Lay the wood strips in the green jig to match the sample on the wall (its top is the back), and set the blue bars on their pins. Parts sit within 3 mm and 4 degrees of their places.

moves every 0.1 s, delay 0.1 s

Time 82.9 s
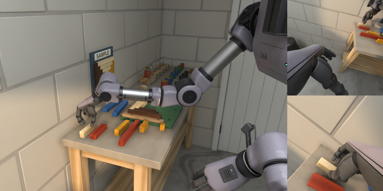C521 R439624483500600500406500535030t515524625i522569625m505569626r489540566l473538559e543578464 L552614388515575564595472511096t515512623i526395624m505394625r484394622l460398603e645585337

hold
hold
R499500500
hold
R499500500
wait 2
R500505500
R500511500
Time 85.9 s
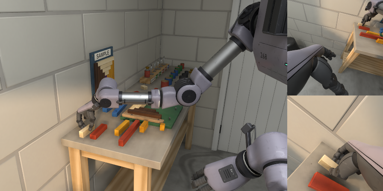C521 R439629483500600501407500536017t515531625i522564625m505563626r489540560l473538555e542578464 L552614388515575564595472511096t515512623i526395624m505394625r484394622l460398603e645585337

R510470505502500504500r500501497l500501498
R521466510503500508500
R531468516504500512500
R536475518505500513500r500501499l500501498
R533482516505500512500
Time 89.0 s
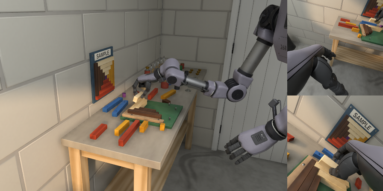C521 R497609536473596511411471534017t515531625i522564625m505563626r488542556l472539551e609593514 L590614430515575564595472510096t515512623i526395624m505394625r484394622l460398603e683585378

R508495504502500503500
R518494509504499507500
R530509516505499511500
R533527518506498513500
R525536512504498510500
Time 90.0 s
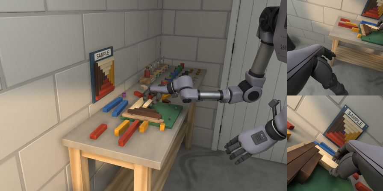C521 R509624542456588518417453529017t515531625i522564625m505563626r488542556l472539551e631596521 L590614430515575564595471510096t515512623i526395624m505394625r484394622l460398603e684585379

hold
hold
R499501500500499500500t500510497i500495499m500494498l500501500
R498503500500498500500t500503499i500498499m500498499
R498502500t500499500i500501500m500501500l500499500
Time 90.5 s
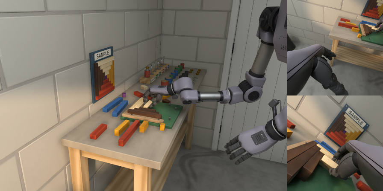C521 R509625542456588517416453528018t515531625i522564625m505563626r488542556l472540551e631596521 L590614430515575564595472510096t515512623i526395624m505394625r484394622l460398603e684585379

R499499499l500499500
R499497500i500501500m500501500
R499497501t500499500i500501500m500501500
R495498502501500502500t500497500i500503500m500503500
R492500503502500504500t500492499i501507500m500506499r500499503l500499502
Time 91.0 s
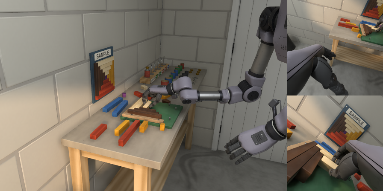C521 R507624543455588517417452527023t515528625i522566625m505566626r488542556l472539551e630596522 L591614430515575564595472510096t515512623i526395624m505394625r484394622l460398603e684585379

R491501503502500505500r500499505l500499504
R491502504501500505500t500496500m500504500r500498506l500499505
R493501503501500503500i500500501r500499505l500499505
R495501502501500502500i500499500r500499504l500500504
Ri500499500r500500503l500500503
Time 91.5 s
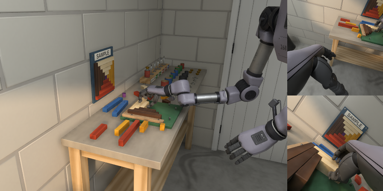C521 R503624544450584519420446526037t515520625i523572626m505572625r489540564l473538558e628595523 L590614430515575564595472510096t515512623i526395624m505394625r484394622l460398603e684585379

Rt501502500
Rt501503500
hold
Rt500502499i500502500m500502500
R503498499t500498499i500505500m500505500
R506494499
R508487503500498498500t500497500
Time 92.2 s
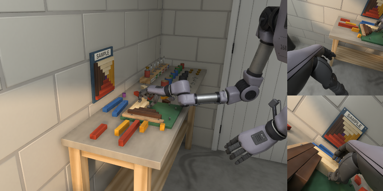C521 R504623544449584519420446526042t515519624i523575625m505576625r489540566l473538559e629596523 L590614430515575564595472510096t515512623i526395624m505394625r484394622l460398603e683585379

R509481508499494495500
R513483515498488490500
R519491521497483486500
R522496524497479484500
R524498525498477482500
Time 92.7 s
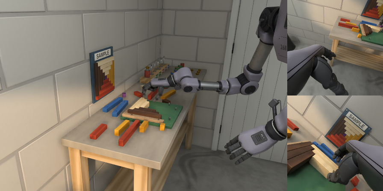C521 R513618551462592507408462508044t515517624i523576625m505577625r489540566l473538559e634589544 L590614430516575564595471510096t515512623i526395624m505394625r484394622l460398603e683585378

R524498526499477481500
R524499525500478481500
R524499525502477481500
R525499526504477481500
R524499526505478482500
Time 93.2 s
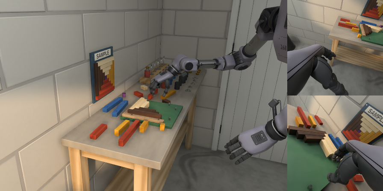C521 R527618564493600500405494468044t515517624i523576625m505577625r489540566l473538559e633564573 L590614430515575564595471510096t515512623i526395624m505394625r484394622l460398603e683585378

R524500525506478482500
R520505521506481485500
R516511516505485489500
R510515510503492493500
R505515505502496496500
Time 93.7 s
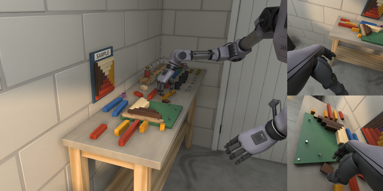C521 R537621573514599510420517443044t515517624i523576625m505577625r489540566l473538559e628560576 L591614430515575564595472510096t515512623i526395624m505394625r484394622l460398603e684585379

R501510502
hold
R500501501
hold
hold
R500503500
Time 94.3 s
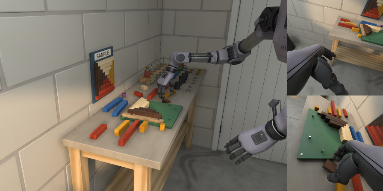C521 R537624574515598511421519442044t515517624i523576625m505577625r489540566l473538559e627562574 L590614430515575564595472510096t515512623i526395624m505394625r484394622l460398603e684585379

R500507500
R500509500
R500510500
R503507503
R508503506
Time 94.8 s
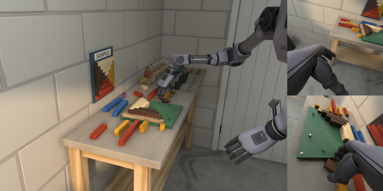C521 R537627574515598511421519442044t515517624i523576625m505577625r489540566l473538559e627565572 L590614430515575564595472510096t515512623i526395624m505394625r484394622l460398603e684585379

R511500509
R510500507
R508500506
R508499506
R506500504
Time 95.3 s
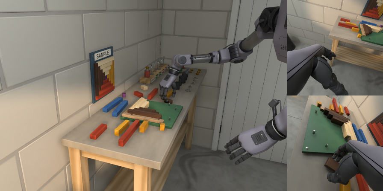C521 R542628577515598511421519442044t515517624i523576625m505577625r489540566l473538559e631559577 L590614430515575564595472510096t515512623i526395624m505394625r484394622l460398603e683585378

hold
hold
hold
R497500498t500499500i500501500m500501500
R495500495t500498500i500502500m500502500
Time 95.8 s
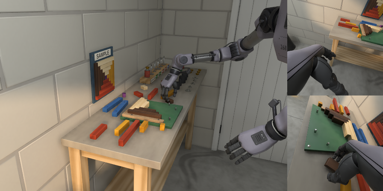C521 R543628578515598511421519442044t515517624i523576625m505577625r489540566l473538559e631558577 L590614430515575564595472510096t515512623i526395624m505394625r484394622l460398603e684585379

R496503496
R499506500
R500509501
R500509499
R499506498
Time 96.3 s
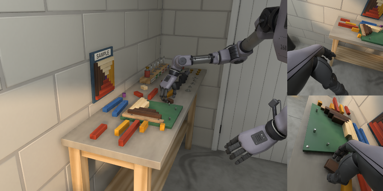C521 R542630577515598511421519442048t515516624i523578625m505578626r489540566l473538559e630563574 L590614430515575564595472510096t515512623i526395624m505394625r484394622l460398603e684585379

hold
hold
hold
R500499501500501501500t500502500i500498500m500498500
Rt500505500i500495500m500495500
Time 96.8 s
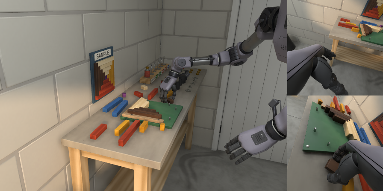C521 R541631576515598511420518442047t515516624i523578625m505578626r489540566l473538559e630563574 L590614430515575564595472510096t515512623i526395624m505394625r484394622l460398603e684585379

Rt500505500m500495500
R500500500t500504500i500495500m500495500
Rt500504500i500495500m500495500
Rt500504500i500495500m500495500
Rt500504500i500495500m500494500
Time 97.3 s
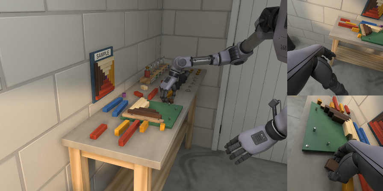C521 R541631577514598511420518443032t515523624i522569625m505570626r489540566l473538559e631563574 L590614430515575564595472510096t515512623i526395624m505394625r484394622l460398603e684585379

Rt500504500i500495500m500494500
Rt500499500i500495500m500497500
Rt500503499i500499499m500498499
Rt501509498i500498499m500497498r500500498l500500499
Rt501515497i500496499m500495498r500500497l500500497
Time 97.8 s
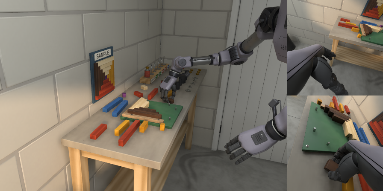C521 R541631577514598511420518443028t515524624i522566625m505566625r489540565l473538559e631563574 L590614430515575564595472510096t515512623i526395624m505394625r484394622l460398603e684585379

Rr500500497
Ri499493498m500493497r500500497l500500498
Rr500500497l500500498
Rr500500497l500500498
R500498500t501513497m500494498r500500497l500500498
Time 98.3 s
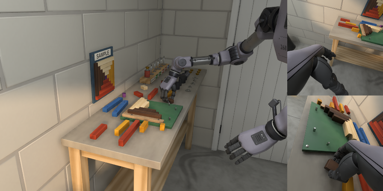C521 R541631577514598511420518443026t515525624i522566625m505566625r489540560l473538555e631563574 L590614430515575564595472510096t515512623i526395624m505394625r484394622l460398603e684585379

R499488499499499501500
R496476496498498503500r500501498l500501498
R488468484494493508500
R479468471488487513500
R474479463484483516500r500501498l500501498
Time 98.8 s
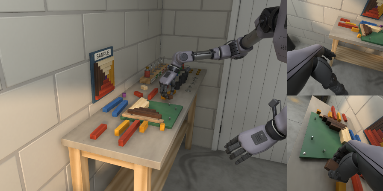C521 R536620570503600503425505434026t515525624i522566625m505566625r488541557l473539553e630554580 L591614430515575564595472510096t515512623i526395624m505394625r484394622l460398603e684585379

R472491462482483516500
R471499461480482516500
R470501462480482515500
R470501462479482513500
R470503462479483512500
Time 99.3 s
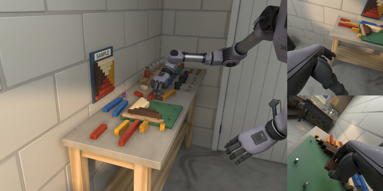C521 R521618549481593467453462420026t515525624i522566625m505566625r488542556l472539551e615568567 L591615430515575564595472510096t515512623i526395624m505394625r484394622l460398603e684585379

R475510469483486509500
R482516477487490506500
R491518487493494503500
R497516495498497501500
R500511500
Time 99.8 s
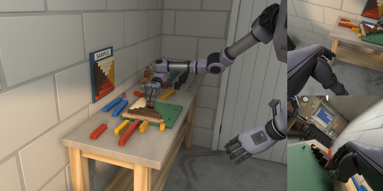C521 R512624538479582446471442424026t515525624i522566625m505566625r488542556l472539551e595570553 L590614430515575564595472510096t515512623i526395624m505394625r484394622l460398603e684585379

R500504500500500499500
hold
hold
hold
R498503500t501510498i500496499m500495499r500501500l500501500
R496506500t500503500i500498500m500498500
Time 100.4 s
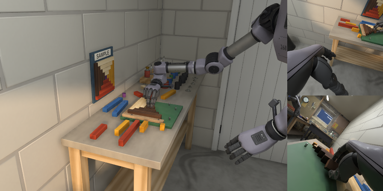C521 R512625538479582446471443424026t515525624i522566625m505566625r488542556l472540551e593569552 L590614430515575564595472510096t515512623i526395624m505394625r484394622l460398603e683585379

Rt500499500i500501500m500500499r500499500l500499500
Rm500501500r500499500l500499500
R501501501t500499500i500501500m500501500
R501501501t500499500i500501500m500501500
R502500503t500497500i500502500m500502500
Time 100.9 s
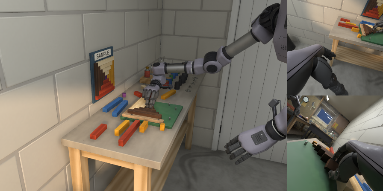C521 R511626538479582446471443424029t515524624i522568625m505568626r488542556l472539551e591568551 L590614430515575564595472510096t515512623i526395624m505394625r484394622l460398603e684585379

R503499505
R504498509t500497500
R504498512t500497500
R504497513t500499500
R503496511t500501500i500499500m500499499
